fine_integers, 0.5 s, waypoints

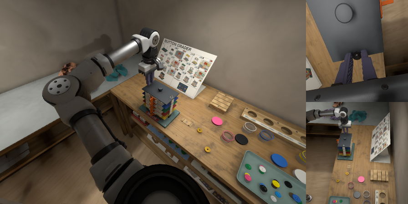R 761 118 196, 1 1 -100, -84 55 0, 17. Base. Head 10 47. Camera 249 13 594, 67 11 -73, 17 -99 0
76126,11818,19609,-14892,27506,92,1735,0,0,0,1690,8219

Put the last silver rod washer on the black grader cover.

76105,11811,18569,-14849,27431,43,1247,1,-2,0,1718,8210
